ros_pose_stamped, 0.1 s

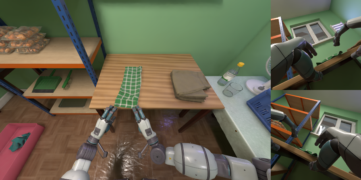R 487 -5 780, 86 40 -33, 30 13 94, 70, tips 21 13 153, 30 103 154, 6 103 155. L 489 146 778, 85 -40 -34, -30 15 -94, 70, tips 21 -13 153, 30 -103 155, 6 -104 154. Base. Head 0 52. Camera 212 0 1384, 62 0 -78, 0 -100 0
right_pose: {position: {x: 0.4865, y: -0.0047, z: 0.7803}, orientation: {x: 0.441, y: 0.686, z: 0.490, w: 0.309}}
right_gripper: {position: 0.0701}
right_thumb: {thumb_x: 0.0214, thumb_y: 0.0128, thumb_z: 0.1530}
right_index: {index_x: 0.0298, index_y: 0.1033, index_z: 0.1544}
right_middle: {middle_x: 0.0060, middle_y: 0.1032, middle_z: 0.1546}
left_pose: {position: {x: 0.4888, y: 0.1457, z: 0.7777}, orientation: {x: -0.436, y: 0.692, z: -0.485, w: 0.309}}
left_gripper: {position: 0.0697}
left_thumb: {thumb_x: 0.0213, thumb_y: -0.0133, thumb_z: 0.1530}
left_index: {index_x: 0.0298, index_y: -0.1031, index_z: 0.1546}
left_middle: {middle_x: 0.0059, middle_y: -0.1037, middle_z: 0.1545}
base: {forward: 0.0000, left: 0.0000, turn_left: 0.000}
head: {pan: 0.001, tilt: 0.899}

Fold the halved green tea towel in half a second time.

right_pose: {position: {x: 0.4915, y: -0.0037, z: 0.7793}, orientation: {x: 0.441, y: 0.686, z: 0.489, w: 0.309}}
right_gripper: {position: 0.0703}
right_thumb: {thumb_x: 0.0214, thumb_y: 0.0126, thumb_z: 0.1530}
right_middle: {middle_x: 0.0061, middle_y: 0.1037, middle_z: 0.1543}
left_pose: {position: {x: 0.4948, y: 0.1427, z: 0.7757}, orientation: {x: -0.436, y: 0.693, z: -0.485, w: 0.308}}
left_thumb: {thumb_x: 0.0209, thumb_y: -0.0133, thumb_z: 0.1529}
left_index: {index_x: 0.0298, index_y: -0.1028, index_z: 0.1546}
left_middle: {middle_x: 0.0059, middle_y: -0.1040, middle_z: 0.1544}
